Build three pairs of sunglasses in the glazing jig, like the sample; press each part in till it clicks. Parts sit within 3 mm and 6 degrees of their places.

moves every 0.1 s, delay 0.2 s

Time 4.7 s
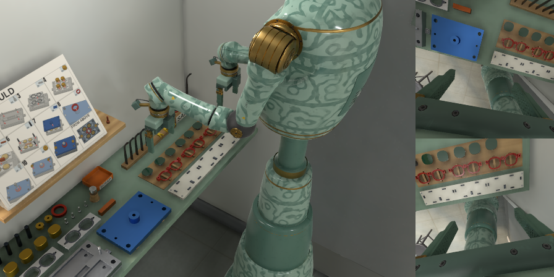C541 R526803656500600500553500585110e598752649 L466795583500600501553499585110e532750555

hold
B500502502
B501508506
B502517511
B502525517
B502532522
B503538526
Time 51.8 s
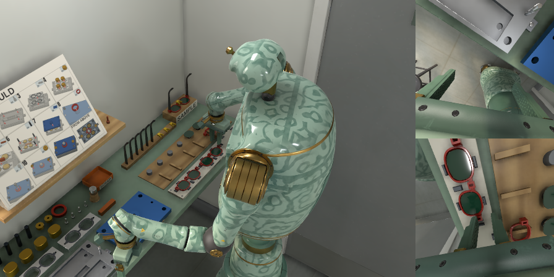C541 R514863667499600501418499557025e581781655 L443855497500600501527499596110e513811489

R496500550
R496501546
R498503536
R499505523
R500504511
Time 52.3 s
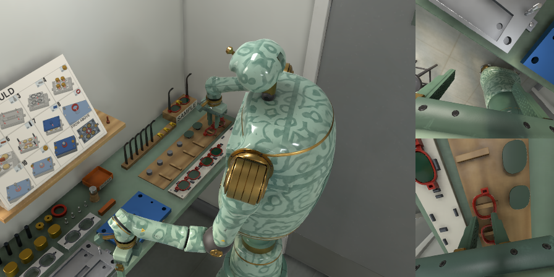C541 R513864692499600500418499557025e571781657 L443855497500600501527499596110e513811489

R500501502
hold
hold
R500503500
R500506501
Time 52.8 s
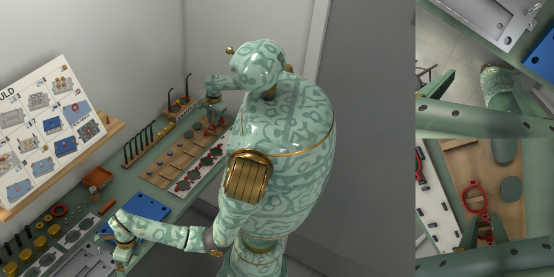C541 R512865695499600501418499557025e568782657 L443855497500600501527499596110e513811489

R500507500
R500506500
R500504500
R500502500
hold
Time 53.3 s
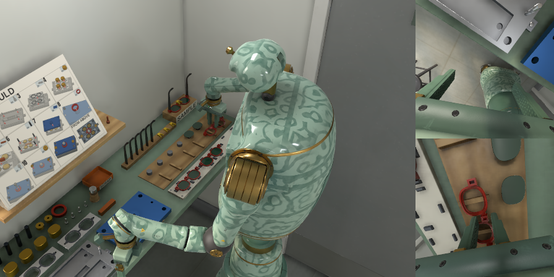C541 R512868695499600501418499557025e567784656 L443855497500600501527499596110e513811489

hold
R500500500500500500475
hold
hold
hold
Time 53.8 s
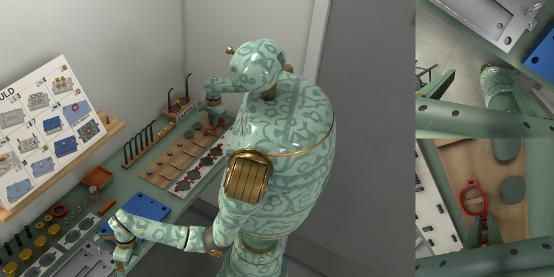C541 R512868696499600501418499557012e566784656 L443855497500600501527499596110e513811489

R501499499
R501497499
R502495499
R509493494
R520491487e529491502
R532494478
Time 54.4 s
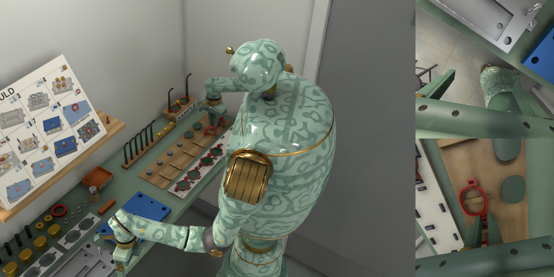C541 R514866694499600501418499557012e570782657 L443855497500600501527499596110e513811489

R539498472
R533501476
R524503483
R512502492
hold
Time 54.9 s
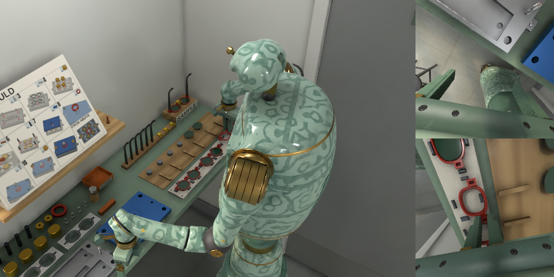C541 R530866683499600501417498556012e588774657 L443855497500600501527499596110e513811489

R500500500
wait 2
R500502500
R500505500
R500506500
R501505500
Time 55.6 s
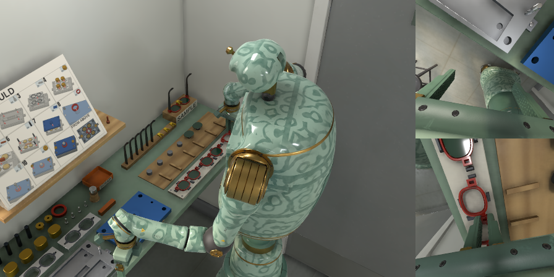C541 R531867682499600501418499557012e589775656 L443855497500600501527499596110e513811489

R501504500
R500503500
hold
hold
R500501499500501500511
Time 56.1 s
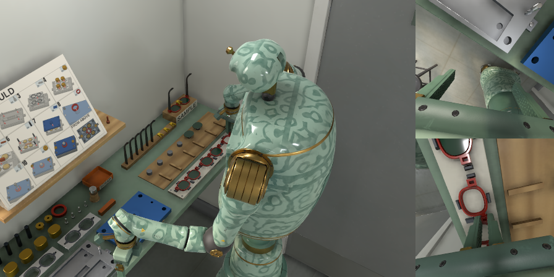C541 R531869683499600501417499556012e588776656 L443855497500600501527499596110e513811489

hold
hold
hold
R500498500
R500493500
R494488500
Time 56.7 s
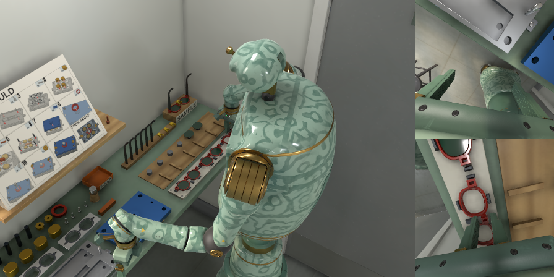C541 R531869682499600501418499557023e588776656 L443855497500600501527499596110e513811489

R484485500
R470486499500499500529
R456488498e472515500
R448492498
R446497498
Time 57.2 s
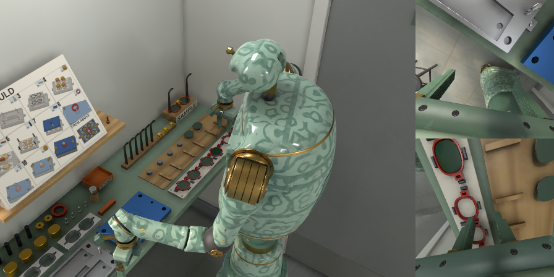C541 R519862682499600501417499556052e581777657 L443855497500600501527499596110e513811489

R445501498501499500500
R446504498
R453507498500499501500
R466509498
R481507499
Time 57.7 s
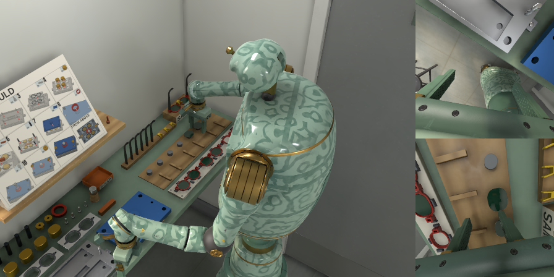C541 R491863681500600500417499556052e555787653 L443855497500600501527499596110e513811489

hold
R499501500
R501500500
hold
hold
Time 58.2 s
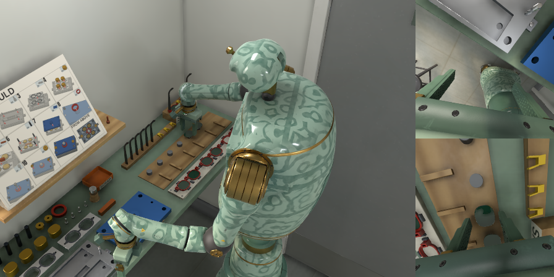C541 R486865680499600501417499556052e549788650 L443855497500600501527499596110e513811489

R500503500
R501506501501501500500
R501507501
R500506500500501500500
R500504499
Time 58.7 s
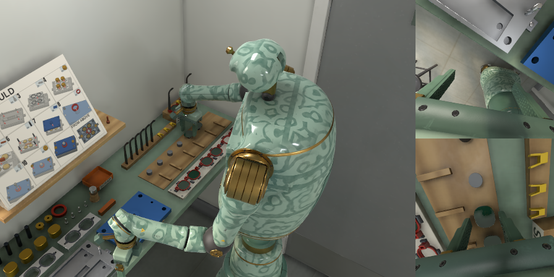C541 R486868681499600501417498556052e548789650 L443855497500600501527499596110e513811489

R500502499
R501501500
hold
hold
R500500500500500500482
hold
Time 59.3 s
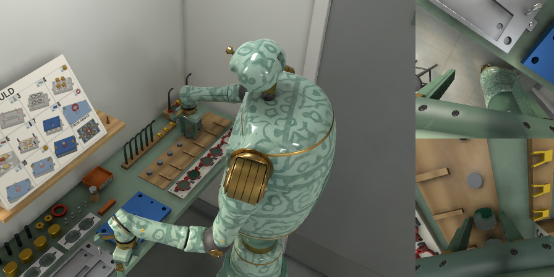C541 R486869680499600501418499557052e547789649 L443855497500600501527499596110e513811489

hold
R500499500500500500493
hold
R501496500
R502493499
R509489498
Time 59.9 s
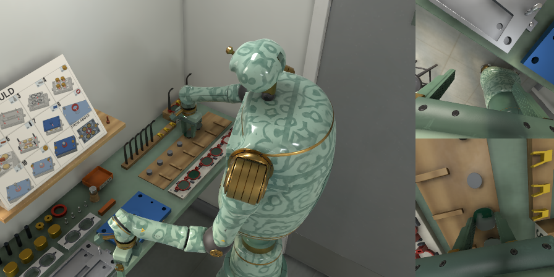C541 R486868681499600501418499557038e548789650 L443855497500600501527499596110e513811489

R519487497
R535490494
R547496491
R553499491e552486507
R553500491
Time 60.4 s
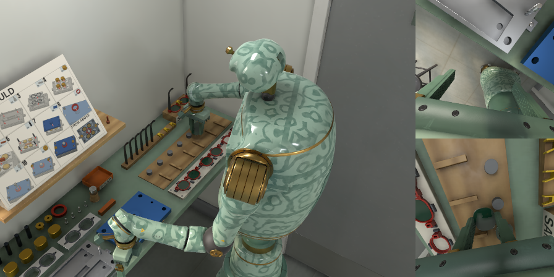C541 R500864678499600502418498557038e565785654 L443855497500600501527499596110e513811489

R552501491
R550502491
R538505493
R525507496
R512505498e508500496
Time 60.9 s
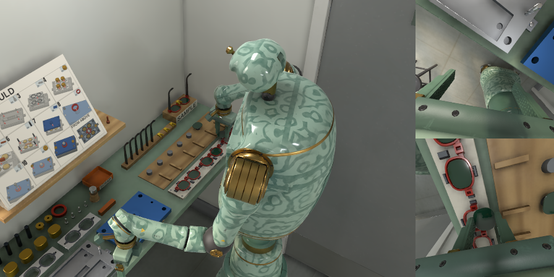C541 R526865674499600502417498556038e588774657 L443855497500600501527499596110e513810489

hold
hold
hold
R500503500
R500506500
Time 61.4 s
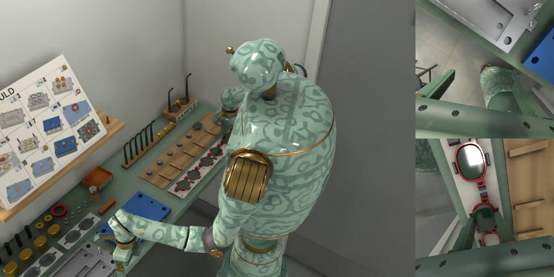C541 R529866673499600502417498556038e590774656 L443855497500600501527499596110e513810489

R500506501
R500505501
R500503500
R500502499500500500510
R500501500500500500509
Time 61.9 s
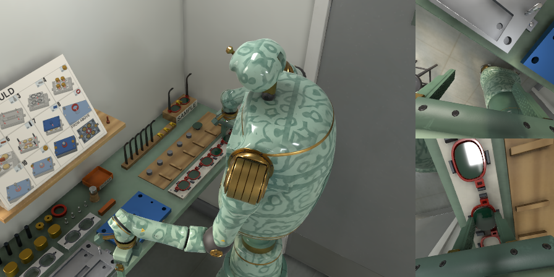C541 R529869674499600501417498556038e589777655 L443855497500600501527499596110e513810489

hold
R501500500
hold
R500497500
R500495500500500500463
